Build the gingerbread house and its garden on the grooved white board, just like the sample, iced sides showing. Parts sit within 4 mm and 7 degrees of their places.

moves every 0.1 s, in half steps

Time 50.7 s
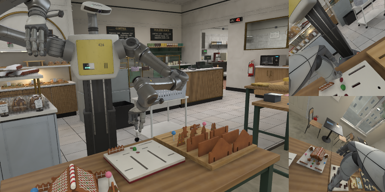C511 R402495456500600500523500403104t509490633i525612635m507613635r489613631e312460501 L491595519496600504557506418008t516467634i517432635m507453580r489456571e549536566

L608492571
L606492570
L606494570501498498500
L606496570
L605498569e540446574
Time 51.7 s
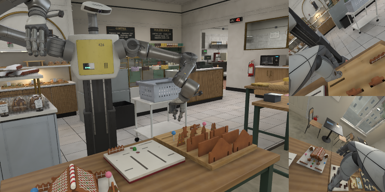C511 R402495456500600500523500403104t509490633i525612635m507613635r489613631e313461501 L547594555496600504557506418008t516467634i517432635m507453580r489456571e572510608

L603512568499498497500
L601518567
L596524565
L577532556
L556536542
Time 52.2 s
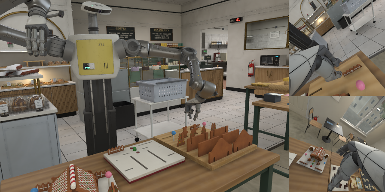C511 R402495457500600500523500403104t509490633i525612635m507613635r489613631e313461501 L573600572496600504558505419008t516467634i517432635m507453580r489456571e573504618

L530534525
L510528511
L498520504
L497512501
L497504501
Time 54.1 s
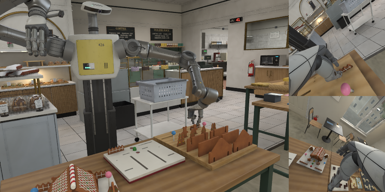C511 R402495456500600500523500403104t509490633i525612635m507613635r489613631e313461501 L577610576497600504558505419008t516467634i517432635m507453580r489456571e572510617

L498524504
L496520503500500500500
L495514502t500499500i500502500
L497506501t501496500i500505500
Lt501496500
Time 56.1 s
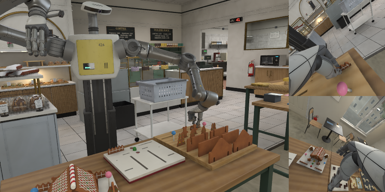C511 R403495456500600500523500403104t509490633i525612635m507613635r489613631e313461501 L577613576497600504558505419000t517460634i518442636m507452571r489455563e571513617

L496458500
L486444496
L459438479
L431438459t500493498r500499500e507474481
L411450445499500502500t500493498
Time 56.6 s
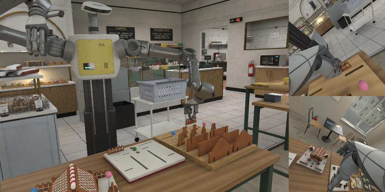C511 R402495457500600500523500403104t509490633i525612635m507613635r489613631e313460501 L567599569497600504558505419000t517460634i518442636m507451569r489455562e573504617

L399464437497500505500t500493498
L395476436t500493498
L394480435497500505500t500493498
L394486435497500505500t500493498
L394490435497500505500t500493498
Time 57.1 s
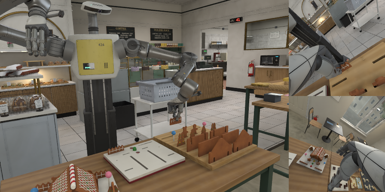C511 R402495456500600500523500403104t509490633i525612635m507613635r489613631e313460501 L540594552494600502558505418000t517460634i518442636m507451569r489454562e571512607

L394494435497500505500t500493498
L394498435497502505500t500493498
L395504436t500493498
L395508436496500505500t500493498
L398516439t500493498
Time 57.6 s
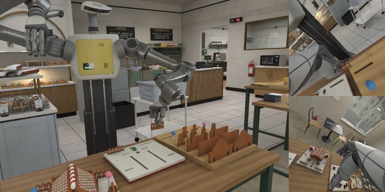C511 R402495456500600500523500403104t509490633i525612635m507613635r489613631e313460501 L512595534490600500557506418000t517460634i518442636m507451569r489454562e564527589

L404524442496500503500t500493498
L422532455t500493498
L445538467t500493498
L470536484t500493498
L489530495t499493498
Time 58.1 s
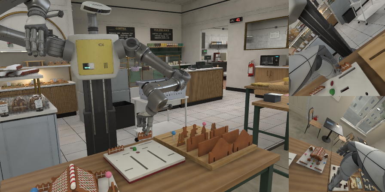C511 R402495456500600500523500403104t509490633i525612635m507613635r489613631e313460501 L496604524490599500556506418000t517460634i518442636m507451569r489454562e553538575

L499520502t499493498
L501512503t499493498
Lt499493498
L499500502499500502500t499493498
Lt499493498
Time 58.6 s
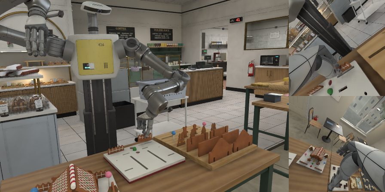C511 R402495456500600500523500403104t509490633i525612635m507613635r489613631e313460501 L496607524489599499557506418000t517460634i518442636m507451569r489454562e552540575

Lt499493498
Lt499493498
Lt499493498
L501498503t499493498
L501500503t499493498
L501500503t499493498
Lt499493498
Lt499493498
Lt499493497
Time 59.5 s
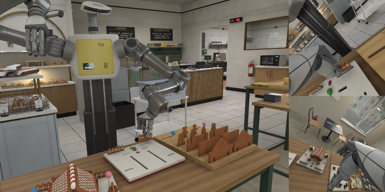C511 R402495456500600500523500403104t509490633i525612635m507613635r489613631e313460501 L497607524489599499557506418000t517460634i518442636m507451569r489454562e552540576

Lt499493497
Lt499493498
Lt499493498
Lt499492498
Lt499492498
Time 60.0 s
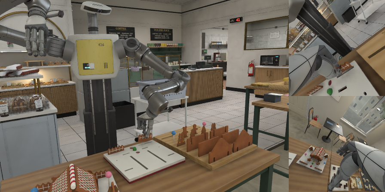C511 R402495456500600500523500403104t509490633i525612635m507613635r489613631e313460501 L497607524489599499557506418000t517460634i518442635m507451569r489454562e552540576

Lt499492498
Lt499493498
L499500502498500499500t499493498
L500506504496502498500t499493498
L499510506t499493498
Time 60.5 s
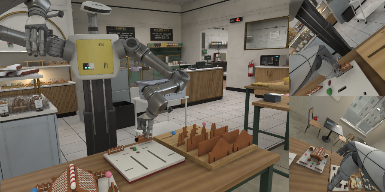C511 R402495456500600500523500403104t509490633i525612635m507613635r489613631e313460501 L497608524489599498556504417000t517460634i518442636m507451569r489454562e552540576

L498510504t499493498
L499508502t499493497
R499498502 L499506502t499493497
L500506504t499493498
L502506505t499493498
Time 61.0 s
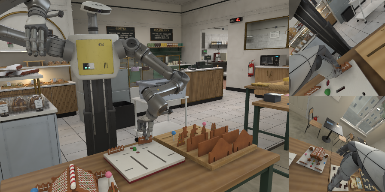C511 R402495456500600500523500403104t509490633i525612635m507613635r489613631e313460501 L497610524489599498556504417000t517460634i518442635m507451569r489454562e551541577

L503506504t499493498
L499508502501500498500t499492498
L497508501503500495500t499492498
L496508498504500491500t499493498
L495508497505500489500t498493498
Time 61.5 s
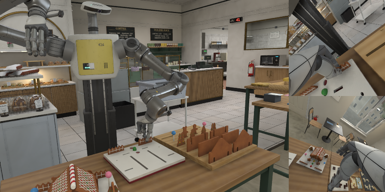C511 R402495456500600500523500403104t509490633i525612635m507613635r489613631e313460501 L497613524494600500556504417000t517459634i518442636m507451569r489454562e550542575

L494506499504500491500t498493498
L496502500503500495500t498493498
Lt498493497
Lt498492497
Lt498493498
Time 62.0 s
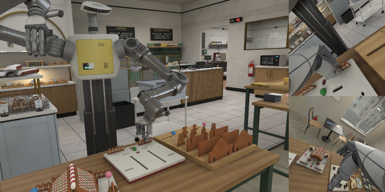C511 R402495456500600500523500403104t509490633i525612635m507613635r489613631e313460501 L496614524497600502556503417000t517459634i518442636m507451569r489454562e548543573

Lt498493498
Lt499496499i500503499
Lt500500499i500499500
hold
Lt500501500
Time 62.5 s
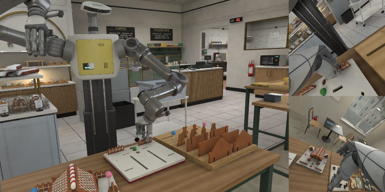C511 R402495456500600500523500403104t509490633i525612635m507613635r489613631e313460501 L496614524497600502556503417000t517461634i518440636m507451569r489454562e548543573

Lt500501500i500499500
Lt500501500
Lt499505500i499495500m500500501
Lt499506500i499493500m500501505r500501504
Lt499504500m500500505r500502507
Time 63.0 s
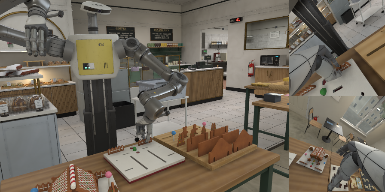C511 R402495456500600500523500403104t509490633i525612635m507613635r489613631e313460501 L496614524497600502556503417007t516466634i517435636m507452573r489455564e548543573

Lm500501507r500502507
Lr500501505
Li500499500m499501504
L499494502
L500484500m500500502
